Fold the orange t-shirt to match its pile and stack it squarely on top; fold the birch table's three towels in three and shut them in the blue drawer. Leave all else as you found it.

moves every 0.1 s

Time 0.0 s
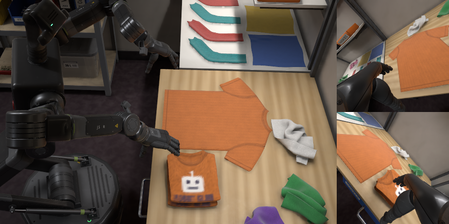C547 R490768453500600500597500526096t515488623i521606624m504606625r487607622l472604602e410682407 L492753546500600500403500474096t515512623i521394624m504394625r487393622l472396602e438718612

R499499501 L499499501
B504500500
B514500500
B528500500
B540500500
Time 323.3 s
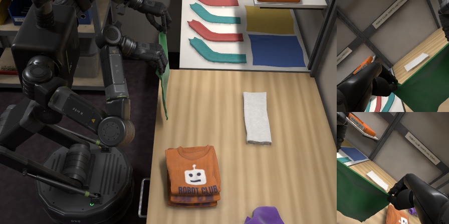C547 R490722512534594502594466505000t517539624i522552626m503545623r487547622l472549610e457731445 L492722567533594495407533513000t513460625i521448626m502447627r487453622l472451609e452694652

R477507501499500510500e496476488 L476507501502501510500
R477509500499500511500e495478489 L477510501502500510500
R479514500499500510500e494484489 L479515501502500510500
R481518501500500509500e493489489 L482518501501500510500
R485523501500499509500e493497491 L486523501501500509500
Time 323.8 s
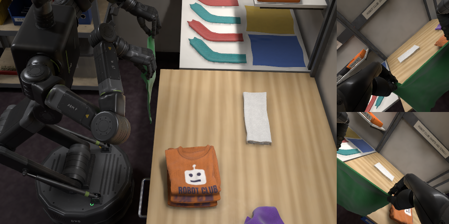C547 R479729512518598501598482506000t517539624i522552626m503545623r487547622l472549610e454721440 L481729567517599498403517515000t513460625i521448626m502446627r487453622l472451609e452693651

R490525500500499507500e491499489 L490526500501500507500
R497528500e489498487 L496528500
R502529499500500500500e487496486 L501529500500500500500
R504527499500500497500e488498486 L504527500500500497500
R507523499500500496500e491503490 L507523500499500495500
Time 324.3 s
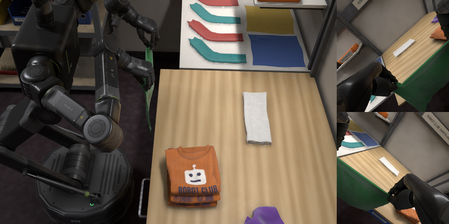C547 R478743512514599500599486506000t517539624i522552626m503545623r487547622l472549610e449720434 L480743567513599498402513515000t513460625i522448626m502446627r487453622l472451609e455700651

R511519499500500494500 L511520500499500494500
R517516499500500493500 L516517500499500493500
R522514499501500492500 L521514500499500493500
R526513499501500492500 L524512499499500492500
R527513498501500492500 L526512499499500492500
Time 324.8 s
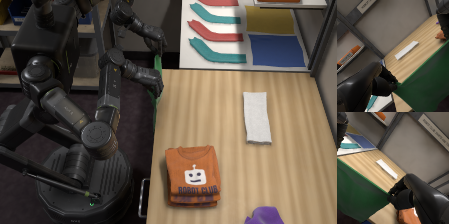C547 R488752512525597501597475506000t517539624i522552626m503545623r487547622l472549610e447726431 L490752567524597497404524515000t513460625i522448626m502446627r487453622l472451609e456708652

R527512498500500492500e496518498 L526513499498500492500
R526514498500500492500 L524514500498500492500
R524515499500500492500 L522515500499500492500
R522516499501500492500 L520516499499500492500e502513500
R520517498501500492500 L519517499499500492500e502514499
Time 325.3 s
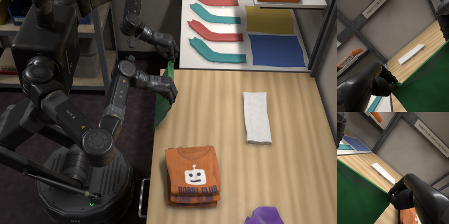C547 R502760511537593502593463506000t517539624i522552626m503545623r487547622l472549610e445734431 L503760567537593495408537514000t513460625i521448626m502447627r487453622l472451609e457715652

R519518498501500492500 L517518499498500492500e502515498
R519520499500500492500 L517520500498500493500
R520519499500500492500 L518520500499500493500
R520519499501500492500 L518519499499500493500
R519519499501500492500 L517519499499500492500
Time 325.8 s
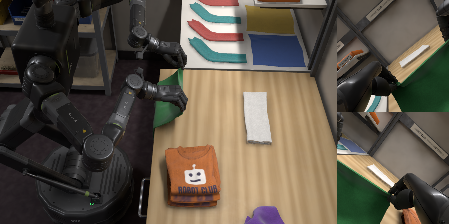C547 R513769510549587502587451505000t517540624i522552626m503545623r487547622l472549610e443742431 L513769566548588493414548513000t513460625i521448626m502447627r487453622l472451609e458724650

R518520499500500492500 L517519500498500492500
R519520499500499493500e499511504 L519520500499500493500e502516495
R520518499501499493500e500510505 L519519500499500494500e503514493
R521518498501500494500e501511506 L519518499499500494500e503513493
R520518498500500495500e501512508 L519518499499500494500e502514493
